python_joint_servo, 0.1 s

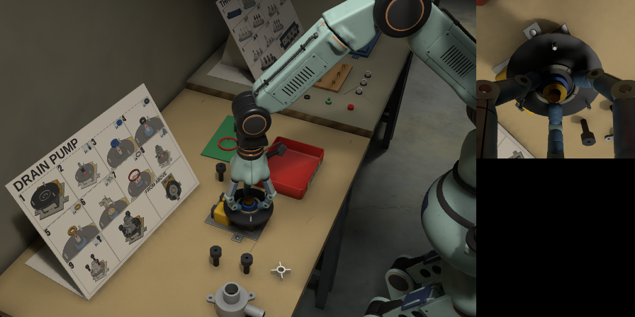R joints -39 36 94 -7 43 -86, 401 337 73, 0 0 -100, -63 77 0, 43, tips 0 -28 146, 26 15 146, -26 15 146. Torso joints 272. Base. Camera -73 1094 976, 42 -63 -65, -83 -56 1
arm.servo_j([-0.675, 0.626, 1.649, -0.124, 0.759, -1.495])
arm.gripper.move(0.043)
arm.move_thumb(0.000, -0.028, 0.146)
arm.move_index(0.026, 0.015, 0.146)
arm.move_middle(-0.026, 0.015, 0.146)
torso.move(0.272)
base.move(0.000, 0.000, 0.000)

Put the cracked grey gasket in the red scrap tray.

arm.servo_j([-0.675, 0.609, 1.650, -0.123, 0.775, -1.497])
arm.gripper.move(0.028)
arm.move_thumb(0.000, -0.021, 0.143)
arm.move_index(0.016, 0.009, 0.142)
arm.move_middle(-0.016, 0.009, 0.142)
